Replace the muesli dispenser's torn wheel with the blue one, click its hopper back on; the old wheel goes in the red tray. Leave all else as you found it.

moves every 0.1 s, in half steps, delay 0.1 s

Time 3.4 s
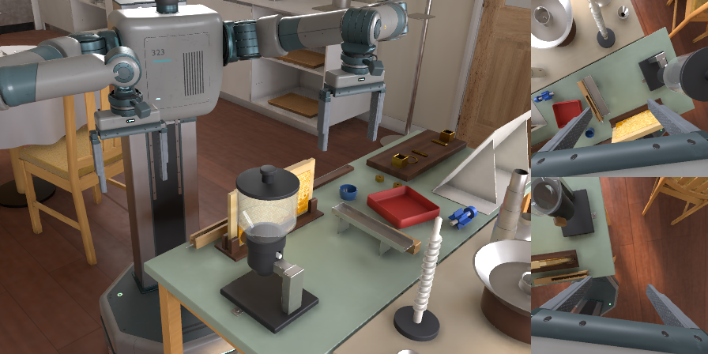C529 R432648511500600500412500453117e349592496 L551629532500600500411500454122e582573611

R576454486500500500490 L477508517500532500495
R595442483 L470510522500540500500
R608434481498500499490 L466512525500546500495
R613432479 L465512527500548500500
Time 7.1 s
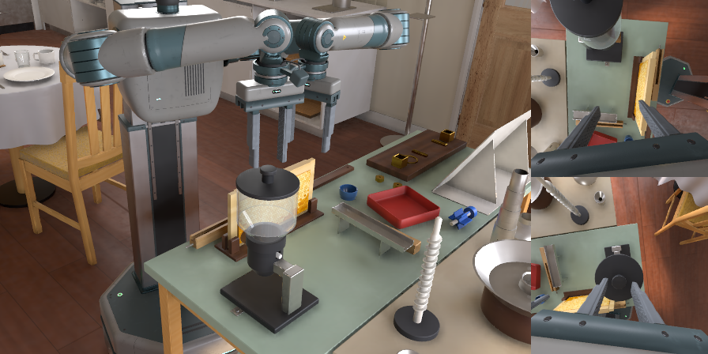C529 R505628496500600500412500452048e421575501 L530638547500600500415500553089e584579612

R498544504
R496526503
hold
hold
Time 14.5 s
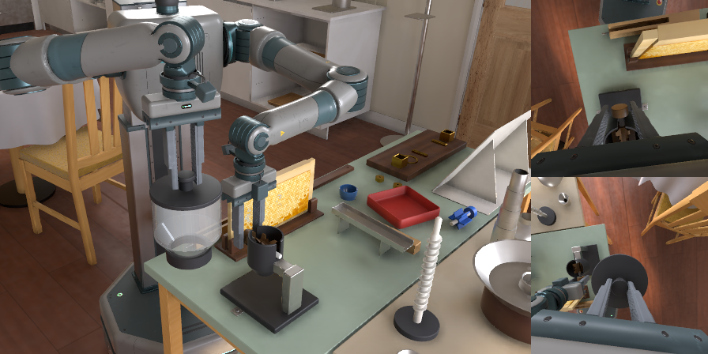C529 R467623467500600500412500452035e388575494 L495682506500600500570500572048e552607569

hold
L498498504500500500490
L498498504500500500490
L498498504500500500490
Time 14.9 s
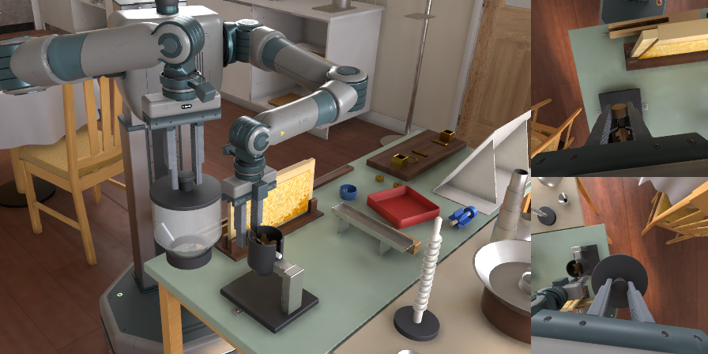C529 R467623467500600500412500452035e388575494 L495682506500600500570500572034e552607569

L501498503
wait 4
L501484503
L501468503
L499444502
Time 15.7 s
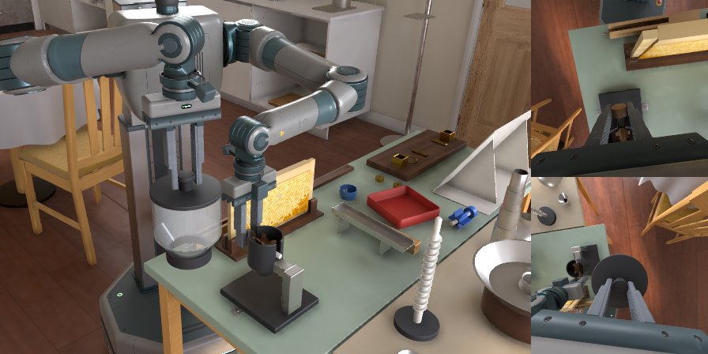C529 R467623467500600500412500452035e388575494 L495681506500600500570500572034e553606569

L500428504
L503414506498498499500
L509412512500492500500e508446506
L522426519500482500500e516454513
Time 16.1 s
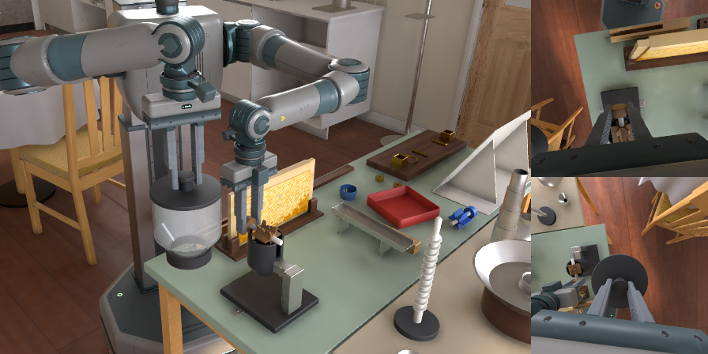C529 R467623467500600500412500452035e388575494 L496669506500600499569501572034e554599570

L537446529500470500500
L548472537500462500500
L559490543500456500500
L560502544502452501500
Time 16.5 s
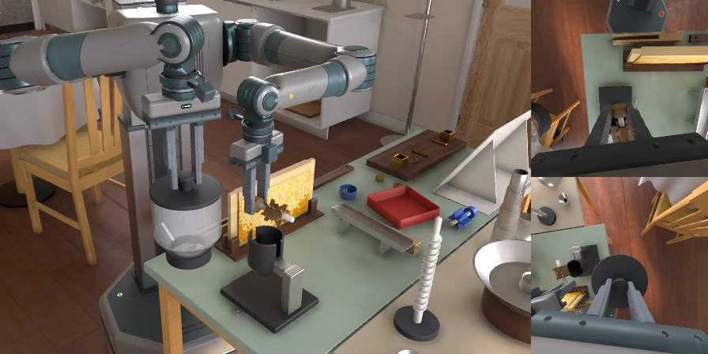C529 R467623467500600500412500452035e388575494 L502661511500600499556501583034e560594576

L561506547502452501500
L559508546500452500500
L561510547501452498500
L561510547501450498500e543506551
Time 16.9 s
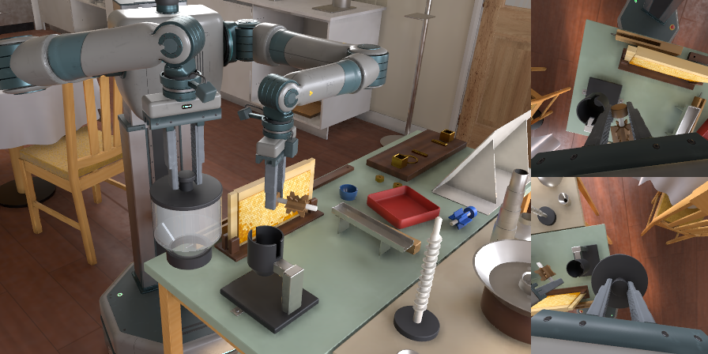C529 R467623467500600500412500452035e388575494 L511662517500600499533501594034e567596582

L561510547500450500500e541502551
L559510546500452500500
L559510546500452500500
L559508546502452501500
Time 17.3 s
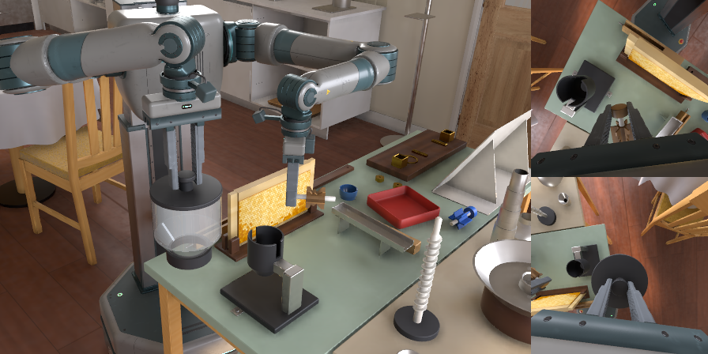C529 R467623467500600500412500452035e389575494 L523664526500600499501501600034e576596594

L560510544500452500500
L559510546500452500500
L559510546500452500500
L559510546501452498500
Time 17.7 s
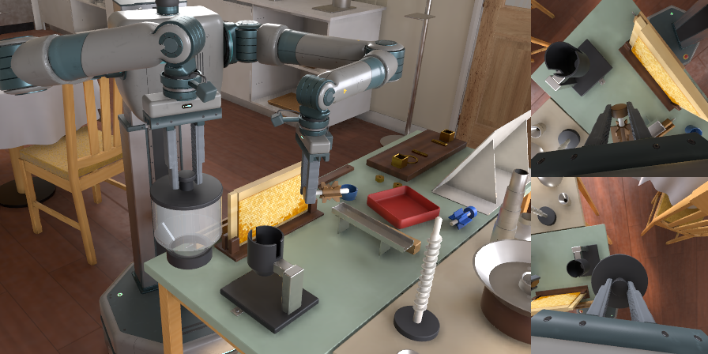C529 R467622467500600500412500452035e389575494 L533666533500600499472501596034e583598605

L560510544501452498500
L560510544501452498500e526504557
L559510546500452500500e523502555
L559508546500452500500
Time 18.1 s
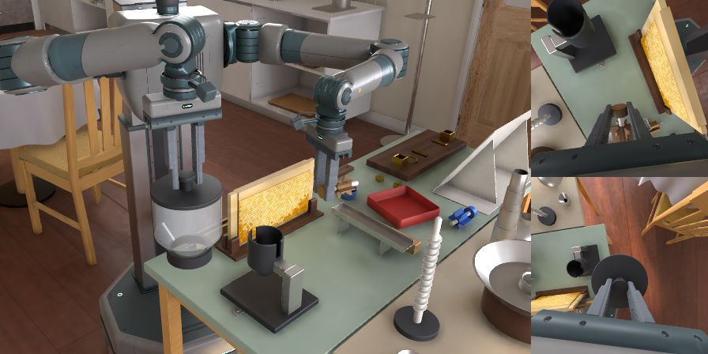C529 R467622467500600500412500452035e389575494 L544668540500600499446501584034e588599616

L559510546500452500500
L558510545500452500500
L558510545500452500500
L558510545500452500500
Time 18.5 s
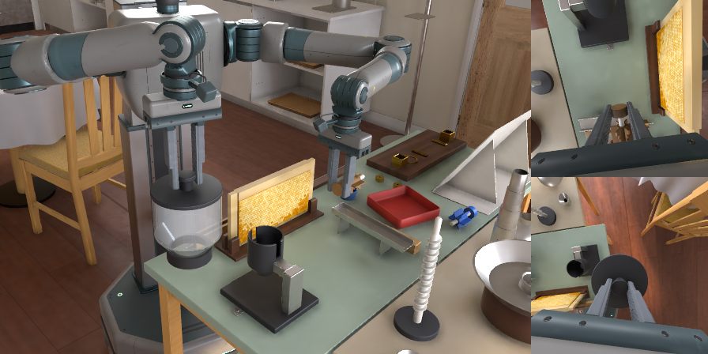C529 R467623467500600500412500452035e388575494 L554670548500600499424501565034e591600627

L559508543500452500500
L560508544501452498500
L560508544501450498500
L559510546500450500500e508500552
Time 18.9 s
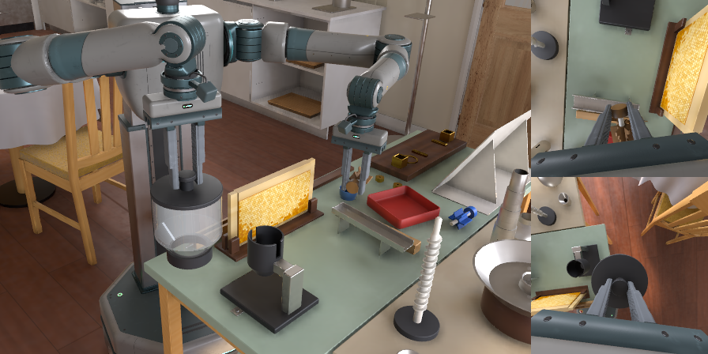C529 R467622467500600500412500452035e388575494 L565672555500600499409500541034e593601637

L558510545500452500500
L558510545500452500500
L558510545500452500500
L558508545500452500500
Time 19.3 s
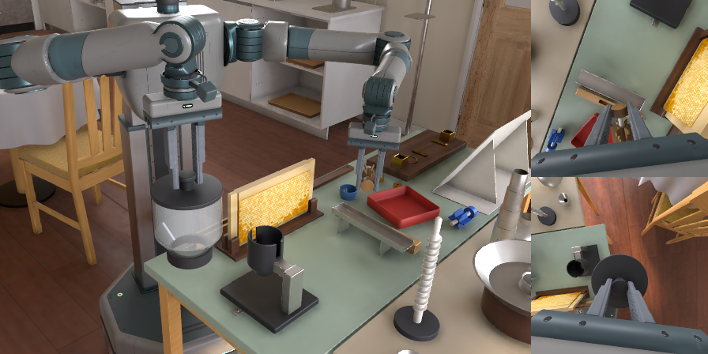C529 R467622467500600500412500452035e388575494 L575674563500600499401500513034e595602647

L559508543500452500500
L559508543501452498500
L560510544501452498500
L558510545501452498500
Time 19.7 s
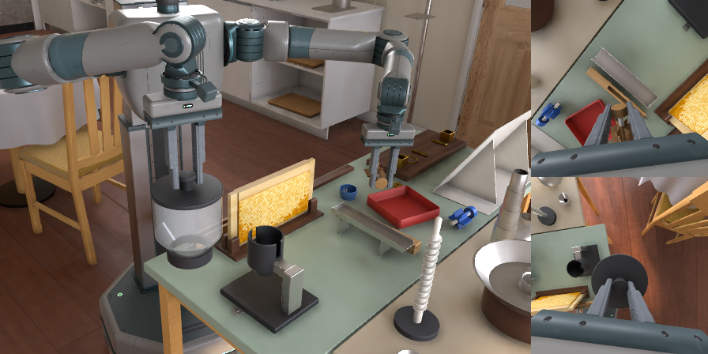C529 R467622467500600500412500452035e389575494 L586676570500600500401500484034e595603656

L558510545500452500500
L558508545500450500500
L558508545500452500500
L559508543500452500500e498494533
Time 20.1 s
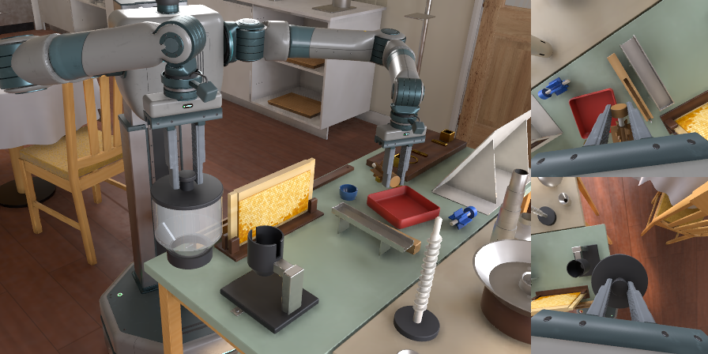C529 R467622467500600500412500452035e389575494 L596679577500600500410500456034e594603664

L559508543501452498500
L559508543501450498500
L558512545501452498500
L558522545500452500500
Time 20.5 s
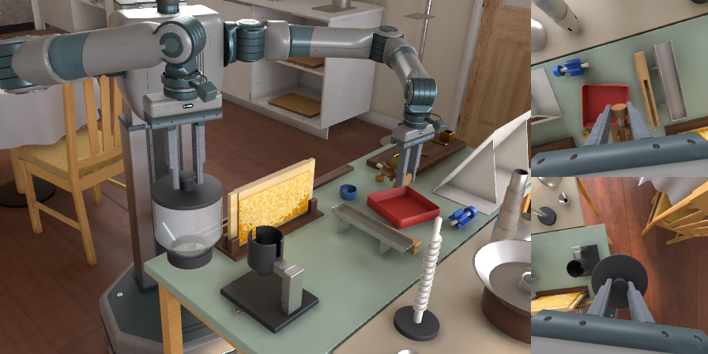C529 R467622467500600500412500452035e389575494 L607681585500600500427500432034e594603669

L554536543498454499500
L543556534498464499500
L530570525501474498500
L516568513501486498500
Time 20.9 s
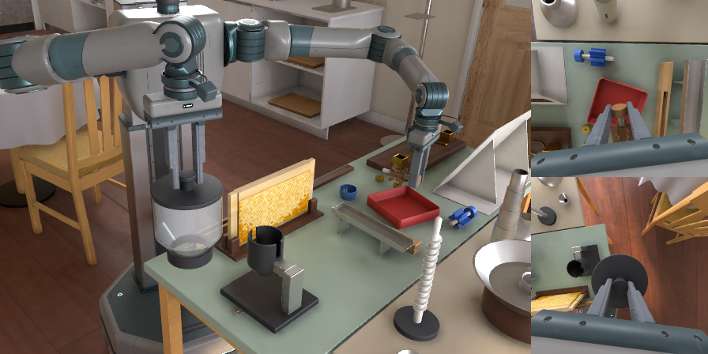C529 R467622467500600500412500452035e389575494 L616688591500600500446500416034e593605673

L506552506
L499528502
L497510501
hold
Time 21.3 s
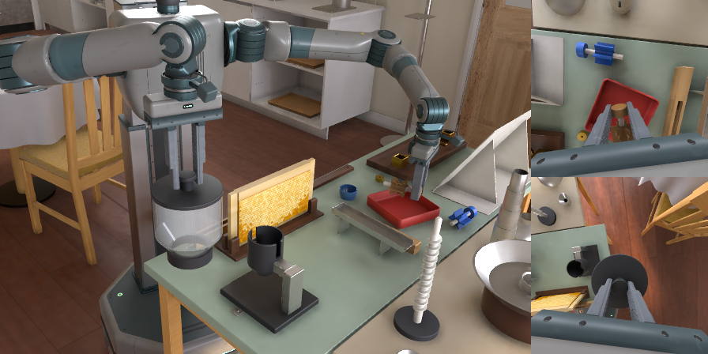C529 R467623467500600500412500452035e389575494 L617697592500600500450500414034e593607672

hold
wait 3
L496496500
hold
hold
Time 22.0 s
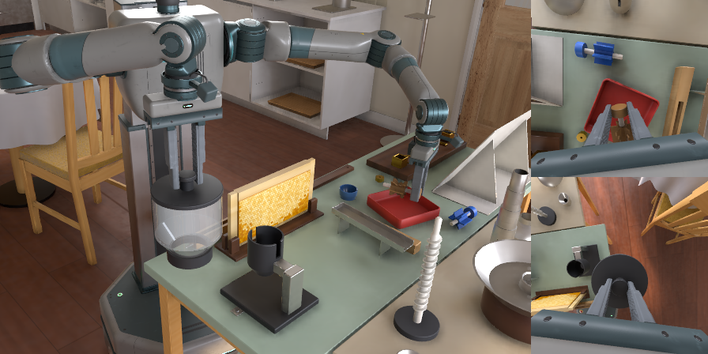C529 R467622467500600500412500452035e389575494 L617697592500600500449500414034e593607671

L496496500
L496496500499500502500
hold
hold
L499508502
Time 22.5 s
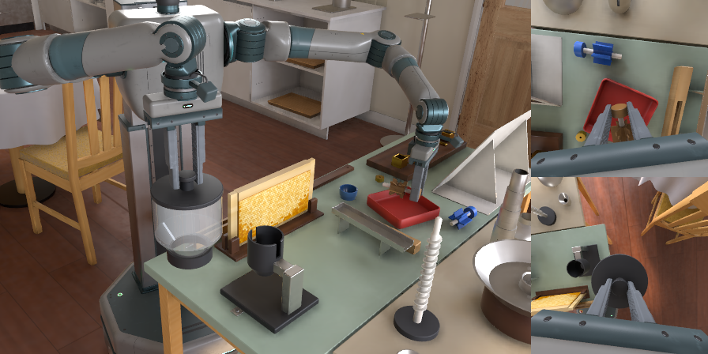C529 R467622467500600500412500452035e389575494 L617697592500600500449500414034e593607671

L502522501
L504542502
L506556501
L504552500
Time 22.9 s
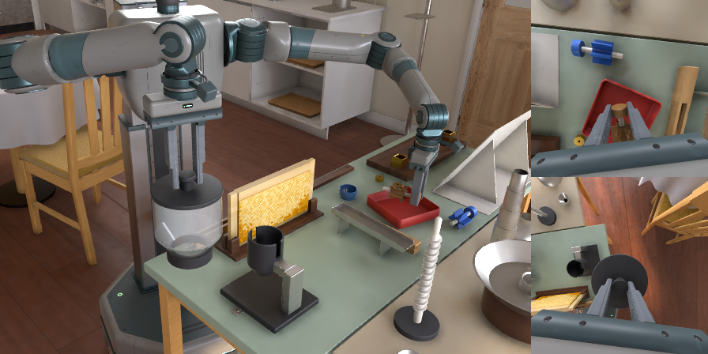C529 R467622467500600500412500452035e389575494 L618703592499600500449499414034e593609670

L502542501
L499522502
hold
hold
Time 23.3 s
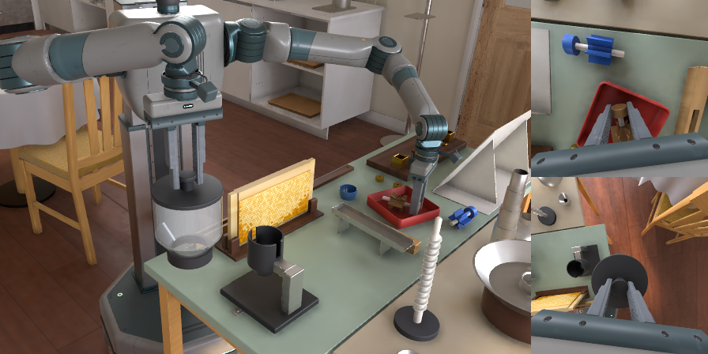C529 R467622467500600500412500452035e389575494 L618709592500600500449499414034e593611668

hold
L499498502501500498512
hold
L497496501
L497496501
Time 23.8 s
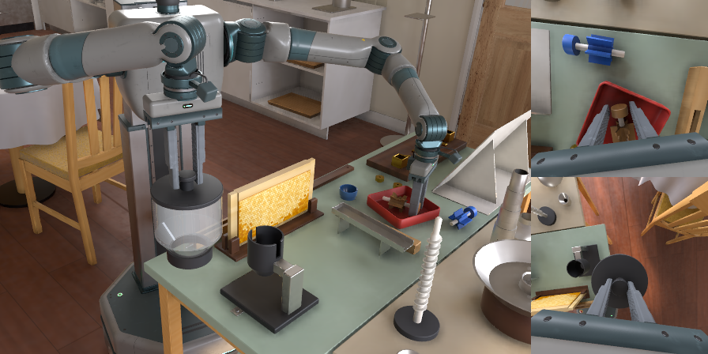C529 R467622467500600500412500452035e389575494 L619709592500600500449500414046e593611668

L497494501
L497484501e502490492
L497468501
L497442501
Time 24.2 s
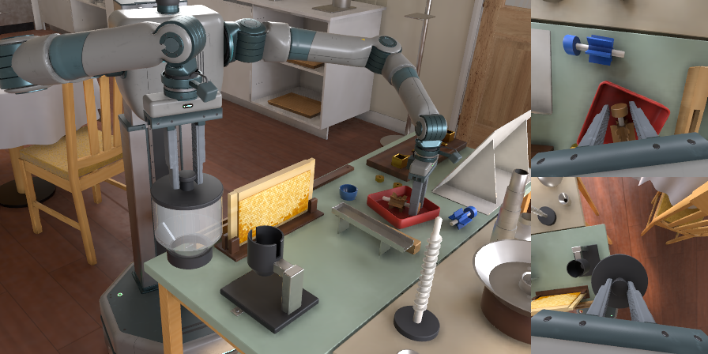C529 R467622467500600500412500452035e389575494 L619707592500600500449500414046e594610668

L499420502500498500500
L506410501500490500500
L514412499499482502500
L526434498499472502500
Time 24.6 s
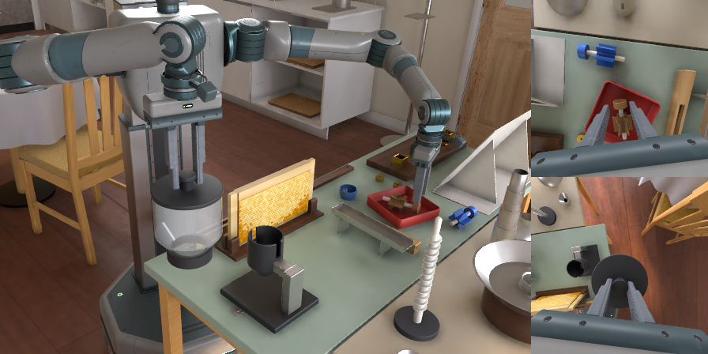C529 R467622467500600500412500452035e388575494 L620694592500600500453500411046e593606671

L538454498500462500500
L542476498500456500500
L545488497500454500500
L545494497501454498500
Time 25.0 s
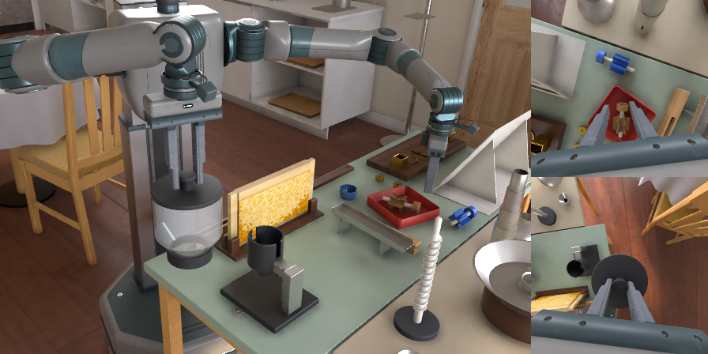C529 R467622467500600500412500452035e389575494 L626689591500600499473499404046e594605670

L545496497501454498503
L547496498502452496500
L547498498500452496500e504498468
Re504496502 L547498498501454494500
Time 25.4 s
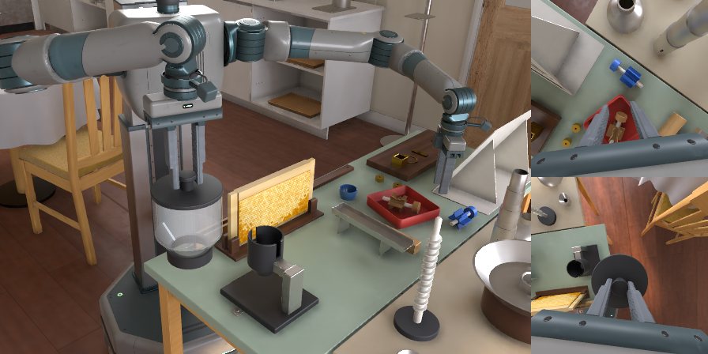C529 R467622467500600500412500452035e388575494 L635688591500600500504500400049e594606665

L548498499502454492504
L547496498503454490500
L547498498503454490503
L547498501503454490500
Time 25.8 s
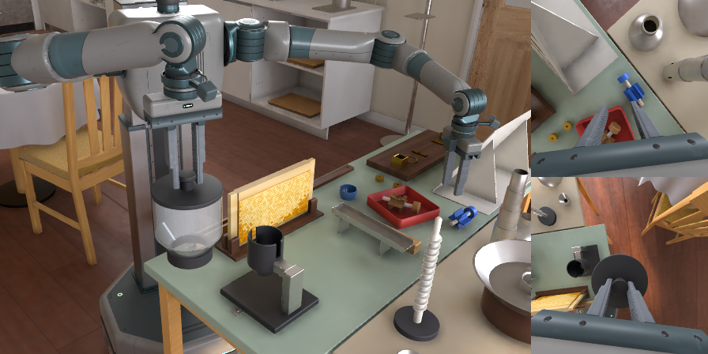C529 R467622467500600500412500452035e388574494 L644689590504600503531501405056e595605659

L547498498504454488504
L546500500506454489500
L544502499506458489500
L538516502503464490500
